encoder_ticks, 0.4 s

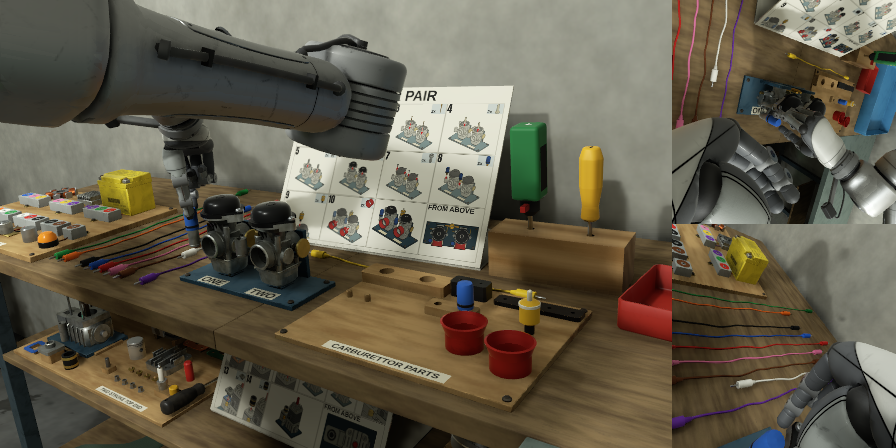R joints 73 20 -61 88 -130 68 -140, 588 165 950, 1 3 -100, 77 64 3, 16, tips 15 28 134, 16 73 136, 7 47 76, -10 44 70. L joints 52 65 -42 52 -38 112 -128, 576 361 1159, -58 -80 18, -27 39 88, 22, tips 15 -31 134, 25 -69 136, 6 -70 135, -11 -70 131. Torso joints 730. Base. Camera -33 -636 1204, 74 60 -30, 61 -79 -8
2874,2273,1356,3044,570,2823,458,16,15,28,134,16,73,136,7,47,76,-10,44,70,2641,2783,1573,2645,1615,3325,587,22,15,-31,134,25,-69,136,6,-70,135,-11,-70,131,730,0,0,2048

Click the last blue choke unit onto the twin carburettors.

2877,2363,1380,3119,601,2867,493,17,15,27,134,16,73,135,6,47,79,-10,44,71,2642,2783,1573,2646,1615,3325,589,22,15,-32,135,25,-69,136,6,-70,135,-11,-70,131,729,0,0,2048
